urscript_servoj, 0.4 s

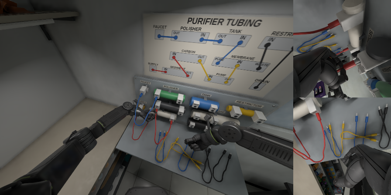R joints 14 81 -41 129 95 -51 112, 335 -191 240, -9 94 -32, 17 -30 -94, 15, tips 14 20 91, 14 59 92, 6 37 62, -8 33 55, -18 33 50. L joints 47 16 -61 58 124 -61 96, 533 -73 221, -3 -95 32, 18 31 93, 0, tips 14 -32 90, 16 -46 92, 6 -38 52, -9 -36 47, -18 -35 43. Torso joints 851. Base. Head 0 44. Camera 135 -1 745, 72 0 -69, 0 -100 0
servoj([0.2454, 1.4186, -0.7176, 2.2445, 1.6559, -0.8853, 1.9485]) # right
rq_move(208) # right
set_thumb([0.014, 0.020, 0.091]) # right
set_index([0.014, 0.059, 0.092]) # right
set_middle([0.006, 0.037, 0.062]) # right
set_ring([-0.008, 0.033, 0.055]) # right
set_little([-0.018, 0.033, 0.050]) # right
servoj([0.8135, 0.2794, -1.0628, 1.0105, 2.1558, -1.0653, 1.6821]) # left
rq_move(255) # left
set_thumb([0.014, -0.032, 0.090]) # left
set_index([0.016, -0.046, 0.092]) # left
set_middle([0.006, -0.038, 0.052]) # left
set_ring([-0.009, -0.036, 0.047]) # left
set_little([-0.018, -0.035, 0.043]) # left
set_torso([0.851])
set_base([0.000, 0.000, 0.0000])
set_head([-0.0010, 0.7595])

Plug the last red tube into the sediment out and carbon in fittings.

servoj([0.2476, 1.4137, -0.7173, 2.2391, 1.6572, -0.8902, 1.9464]) # right
rq_move(207) # right
set_index([0.014, 0.059, 0.091]) # right
servoj([0.8374, 0.3208, -1.1050, 1.0915, 2.0968, -0.9547, 1.8317]) # left
set_thumb([0.020, -0.059, 0.067]) # left
set_index([0.023, -0.019, 0.065]) # left
set_base([0.000, 0.000, -0.0001])
set_head([-0.0026, 0.7598])
